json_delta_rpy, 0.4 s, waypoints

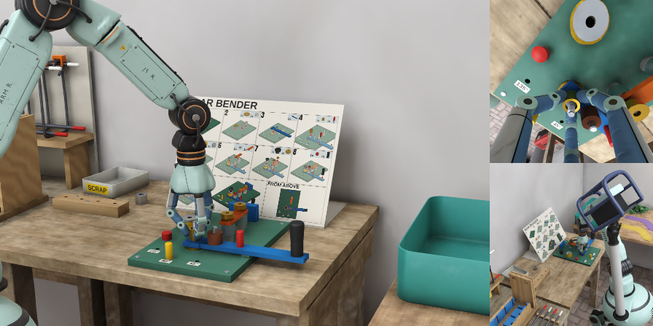R 321 -270 36, -1 -1 -100, 28 -96 1, 18, tips 0 -17 146, 14 9 146, -16 9 146. Base. Camera -929 -970 570, 88 41 -26, 42 -91 -2

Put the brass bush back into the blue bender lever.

{"arm": {"position": {"x": 0.6, "y": 1.1, "z": 0.1}, "grip": 0.17, "thumb": {"thumb_x": 0.0, "thumb_y": -4.4, "thumb_z": 0.1}, "index": {"index_x": 3.8, "index_y": 2.2, "index_z": 0.4}, "middle": {"middle_x": -3.5, "middle_y": 2.0, "middle_z": 0.5}}, "base": {"forward": -0.1, "left": -0.2, "turn_left": 0.0}}
